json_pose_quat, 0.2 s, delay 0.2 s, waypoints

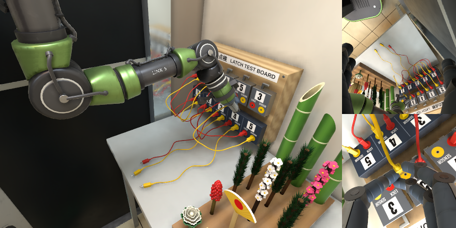R 285 -653 1026, 50 -57 -65, 86 23 46, 0, tips 0 -9 144, 12 11 146, -12 -3 142. L 309 -92 1223, 8 -21 -97, 96 -26 14, 126, tips 0 75 145, 12 -74 147, -12 -74 147. Base. Camera -282 -404 1370, 83 -4 -56, -5 -100 0
{"right": {"position": [0.285, -0.653, 1.026], "rotation": [0.414, 0.621, 0.664, -0.038], "gripper": 0.000, "thumb": [0.000, -0.009, 0.144], "index": [0.012, 0.011, 0.146], "middle": [-0.012, -0.003, 0.142]}, "left": {"position": [0.309, -0.092, 1.223], "rotation": [0.110, 0.794, 0.597, -0.033], "gripper": 0.126, "thumb": [0.000, 0.075, 0.145], "index": [0.012, -0.074, 0.147], "middle": [-0.012, -0.074, 0.147]}, "base": [0.000, 0.000, 0.000]}

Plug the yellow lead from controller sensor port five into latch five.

{"right": {"position": [0.294, -0.670, 1.026], "rotation": [0.414, 0.615, 0.670, -0.035], "thumb": [0.000, 0.002, 0.140], "index": [0.012, -0.007, 0.137], "middle": [-0.012, -0.005, 0.141]}}
